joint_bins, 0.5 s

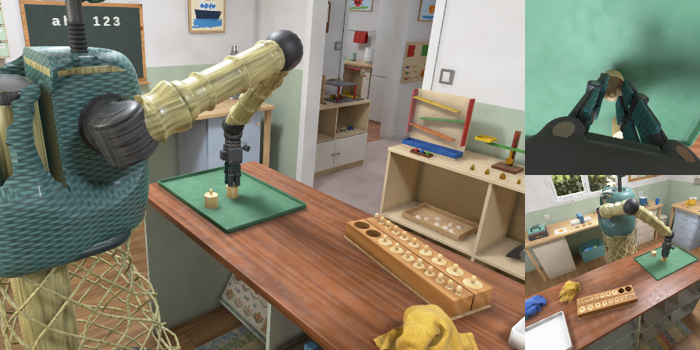R joints 111 0 49 100 -69 -49 96, 618 165 76, -1 -1 -100, -21 -98 1, 24. Torso joints 695. Base. Camera -284 -1191 727, 57 74 -36, 80 -60 3

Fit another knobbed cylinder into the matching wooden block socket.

128 128 128 128 128 128 128 5 128 128 128 128
